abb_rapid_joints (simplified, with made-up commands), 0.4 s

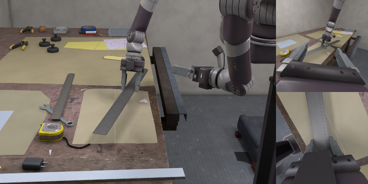R joints -5 68 11 81 -118 -24 53, 519 -66 67, 10 37 -92, 96 -27 0, 49. L joints 52 53 39 115 -98 -82 141, 327 173 239, 65 -75 -7, -75 -63 -21, 94. Torso joints 835. Camera 525 1355 658, -3 -92 -39, -100 2 1
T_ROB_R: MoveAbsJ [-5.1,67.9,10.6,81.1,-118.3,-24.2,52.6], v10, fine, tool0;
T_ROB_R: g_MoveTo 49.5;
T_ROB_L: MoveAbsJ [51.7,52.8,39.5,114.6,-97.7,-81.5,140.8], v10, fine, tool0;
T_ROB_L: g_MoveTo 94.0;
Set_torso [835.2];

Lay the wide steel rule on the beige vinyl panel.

T_ROB_R: MoveAbsJ [-7.3,85.8,-2.9,59.3,-143.9,-40.0,69.4], v300, fine, tool0;
T_ROB_R: g_MoveTo 39.3;
T_ROB_L: MoveAbsJ [51.7,52.8,39.5,114.6,-97.8,-81.5,140.8], v10, fine, tool0;
